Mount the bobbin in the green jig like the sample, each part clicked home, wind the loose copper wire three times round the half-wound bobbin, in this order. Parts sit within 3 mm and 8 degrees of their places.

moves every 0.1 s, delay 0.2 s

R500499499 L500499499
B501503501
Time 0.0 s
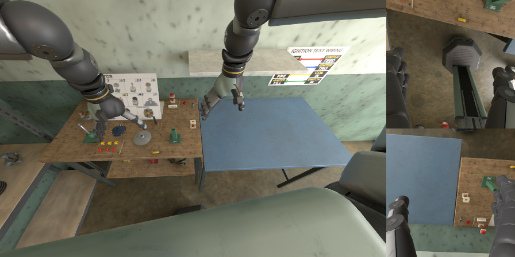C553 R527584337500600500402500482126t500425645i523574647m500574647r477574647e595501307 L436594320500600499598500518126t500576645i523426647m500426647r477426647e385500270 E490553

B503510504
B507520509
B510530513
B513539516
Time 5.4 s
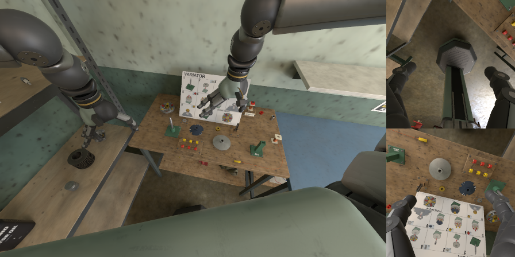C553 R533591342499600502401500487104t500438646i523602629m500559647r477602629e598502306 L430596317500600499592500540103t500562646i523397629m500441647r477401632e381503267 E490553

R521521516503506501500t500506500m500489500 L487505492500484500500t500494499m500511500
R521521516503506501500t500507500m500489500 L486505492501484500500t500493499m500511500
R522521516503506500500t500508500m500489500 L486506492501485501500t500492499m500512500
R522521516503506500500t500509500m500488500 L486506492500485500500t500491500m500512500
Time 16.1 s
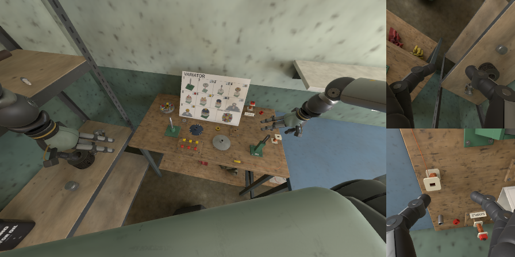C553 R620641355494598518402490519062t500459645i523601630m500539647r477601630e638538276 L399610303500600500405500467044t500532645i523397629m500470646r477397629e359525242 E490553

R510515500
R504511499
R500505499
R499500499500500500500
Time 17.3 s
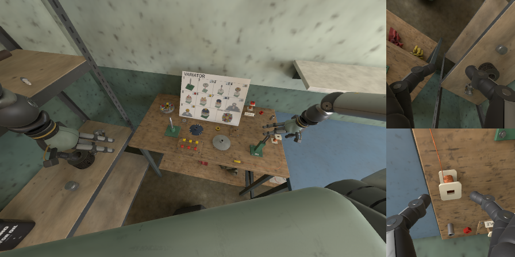C553 R628656357494598519402490518058t500461645i523602629m500536647r477602629e635540282 L399610303500600500405500467044t500532645i523397629m500470646r477397629e359525243 E490553

R500506499t500505500m500494500
Rt500505500m500494500
Rt500505500m500494500
R499499498t500506500m500494500
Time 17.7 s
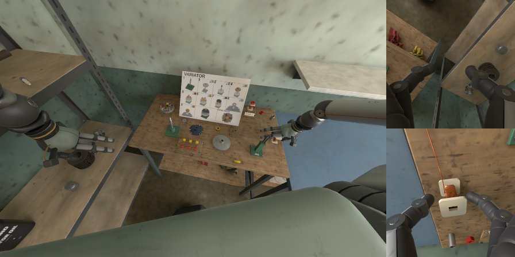C553 R628663357494598520402490518047t500466645i523602629m500531647r477602629e634542286 L399610303500600500405500467044t500532645i523397629m500470646r477397629e359525242 E490553

Rt500506500m500494500
Rt500506500m500494500
R500499499t500506500m500494500
Rt500506500m500494500
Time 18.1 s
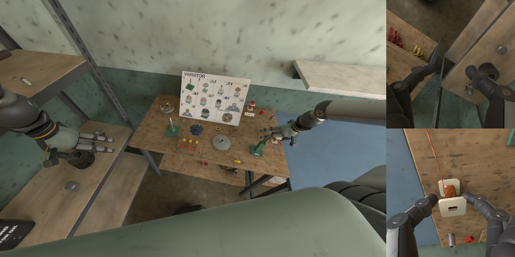C553 R628663357494598520402490518035t500472645i523602629m500524647r477602629e634542286 L399610303500600500405500467044t500532645i523397629m500470646r477397629e359525242 E490553

Rt500506500m500494500
Rt500506500m500494500
Rt500506500m500494500
Rt500506500m500494500
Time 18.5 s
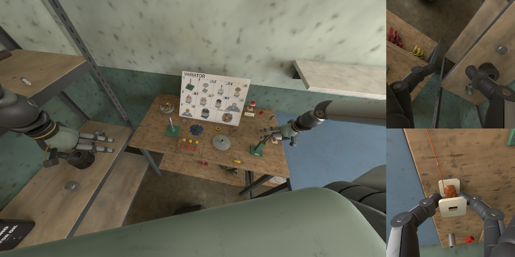C553 R628663357494598520402490518022t500478645i523602629m500518647r477602629e634542286 L399610303500600500405500467044t500532645i523397629m500470646r477397629e359525242 E490553

Rt500507498i500500501m500489496r500500501
Rt500520490i500497503m500469482r500497503
Rt500532481i500494505m500454465r500494505
Rt500535477i500494505m500451459r500494505
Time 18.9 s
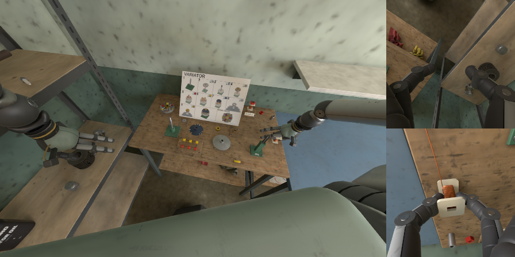C553 R628663357494598520402490518015t500482646i523602629m500514648r477602629e634542286 L399610303500600500405500467044t500532645i523397629m500470646r477397629e359525242 E490553

Rt500534478i500494505m500450459r500494505
Rt500533479i500494505r500494505e497497505
Rt500533480i500493505r500493505e495493508
Ri500493505r500493505e493489510
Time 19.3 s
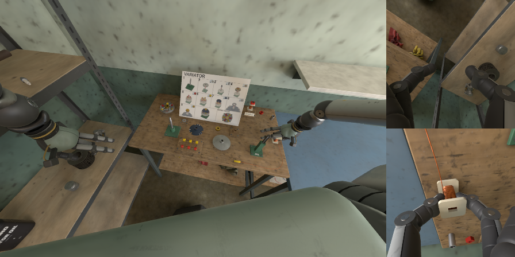C553 R628664357494598520402490518011t500485644i523597634m500513647r477597634e634542286 L399610303500600500405500467044t500532645i523397629m500470646r477397629e359525242 E490553

R497493498i500493504r500493504
R494484496i500493504r500493504
R491473494
R487462492i500494503r500494503e506484482
